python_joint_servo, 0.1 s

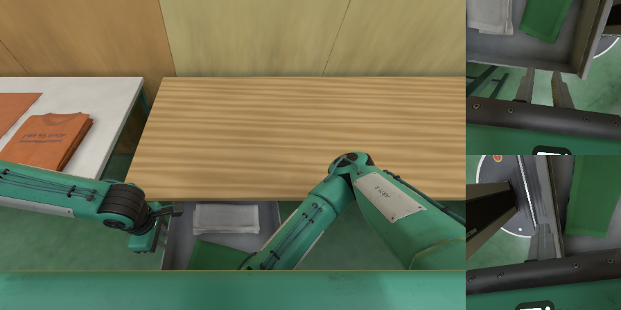R joints 59 11 -124 132 39 -80 45, 150 -10 798, -6 9 -99, 100 -1 -6, 0. L joints 85 55 -124 142 59 -62 3, 293 194 888, -6 -15 -99, -100 1 6, 25. Torso joints 703. Base. Head 0 52. Camera 130 1 1487, 61 0 -79, 0 -100 0
right.servo_j([1.024, 0.185, -2.171, 2.309, 0.682, -1.394, 0.778])
right.gripper.move(0.000)
left.servo_j([1.479, 0.965, -2.161, 2.486, 1.035, -1.080, 0.046])
left.gripper.move(0.025)
torso.move(0.703)
base.move(0.000, 0.000, 0.000)
head.move(-0.001, 0.907)

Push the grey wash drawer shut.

right.servo_j([0.976, 0.119, -2.196, 2.289, 0.623, -1.472, 0.834])
left.servo_j([1.541, 1.068, -2.161, 2.494, 1.071, -1.062, -0.066])
head.move(-0.003, 0.907)
